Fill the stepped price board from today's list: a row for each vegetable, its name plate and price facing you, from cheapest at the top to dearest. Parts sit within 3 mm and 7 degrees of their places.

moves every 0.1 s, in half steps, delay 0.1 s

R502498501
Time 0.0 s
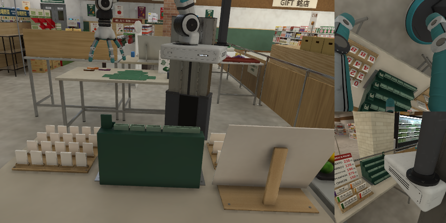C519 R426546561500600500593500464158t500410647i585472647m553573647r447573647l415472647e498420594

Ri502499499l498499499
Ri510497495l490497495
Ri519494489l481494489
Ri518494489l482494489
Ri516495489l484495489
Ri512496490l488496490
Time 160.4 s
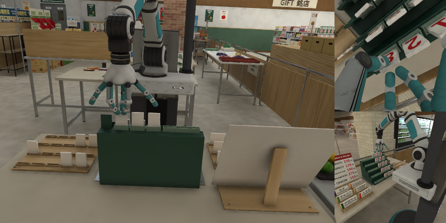C519 R467568437500600500500500400017t500483646i609465632m510514647r490514647l392465633e479468532

R551448532
R572470544
R587486551
R594502556i502499498
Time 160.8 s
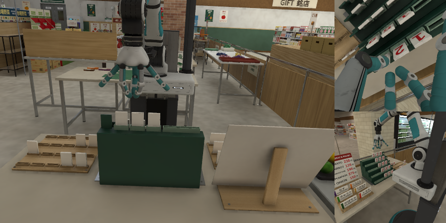C519 R478557443500600500500500400017t500483646i609464633m510514647r490514647l388463630e483463541

R595514557i502499498
R594524556
R592528554
R592530554
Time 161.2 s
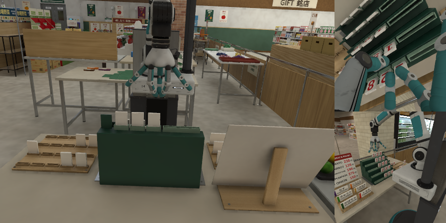C519 R499559455500600500500500400017t500483646i608465634m510514647r490514647l387463629e489459550

R592532554
R592534554
R592536552
R592536552
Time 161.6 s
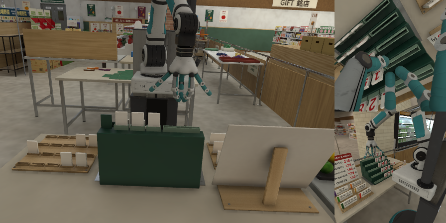C519 R519567466499600500500500400017t500483646i608465634m510514647r490514647l387463629e493458554

R592536552
R590536550
R591538549
R593540547
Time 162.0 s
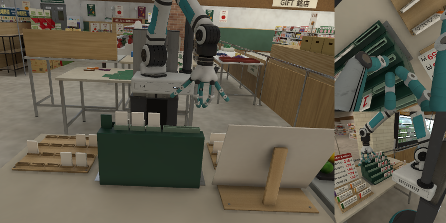C519 R540575477499600500500500400017t500483646i608465634m510514647r490514647l387463629e499459554

R593540547
R591540546
R591540546
R592542544
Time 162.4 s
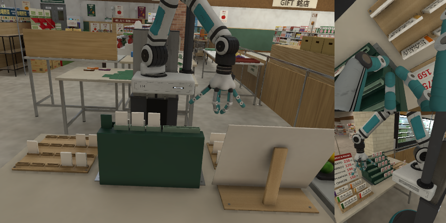C519 R560584487499600500500500400017t500483646i608465634m510514647r490514647l387463629e508462551

R592544544
R591546543
R589548542
R586554542
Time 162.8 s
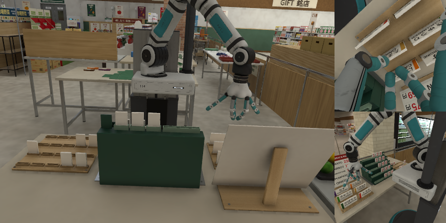C519 R580594496499600500500500400017t500483646i608465634m510514647r490514647l387463629e521467549

R583558540
R576564537
R565568531
R542568521
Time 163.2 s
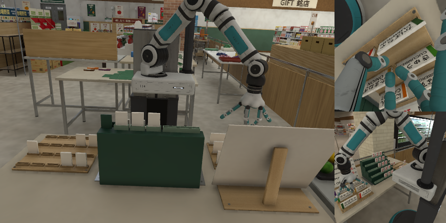C519 R599607505499600500500500400017t500483646i608465634m510514647r490514647l387463629e535477547

R520564510
R506554505
R500542503
R499522502i505499495
